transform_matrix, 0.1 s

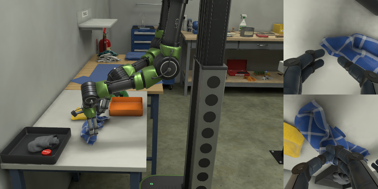R 451 44 87, 33 19 -93, -60 80 -5, 0, tips 0 -3 144, 12 -1 146, -12 3 147. L 460 205 57, -5 1 -100, 39 -92 -3, 25, tips 0 22 145, 12 -20 147, -12 -20 147. Base. Camera 221 1305 686, 0 -93 -37, -100 -1 1
right matrix: -0.729 -0.602 0.326 0.451 -0.575 0.797 0.186 0.044 -0.372 -0.051 -0.927 0.087; gripper: 0.000; thumb: 0.000 -0.003 0.144; index: 0.012 -0.001 0.146; middle: -0.012 0.003 0.147
left matrix: 0.920 0.389 -0.052 0.460 0.390 -0.921 0.006 0.205 -0.045 -0.026 -0.999 0.057; gripper: 0.025; thumb: 0.000 0.022 0.145; index: 0.012 -0.020 0.147; middle: -0.012 -0.020 0.147
base: 0.000 0.000 0.000

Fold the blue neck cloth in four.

right matrix: -0.729 -0.602 0.326 0.451 -0.575 0.797 0.186 0.044 -0.372 -0.052 -0.927 0.087; thumb: 0.000 0.015 0.133; index: 0.012 -0.016 0.137; middle: -0.012 -0.016 0.137
left matrix: 0.839 0.543 -0.035 0.465 0.544 -0.839 -0.002 0.210 -0.031 -0.018 -0.999 0.055; gripper: 0.030; thumb: 0.000 0.024 0.145; index: 0.012 -0.023 0.147; middle: -0.012 -0.023 0.147
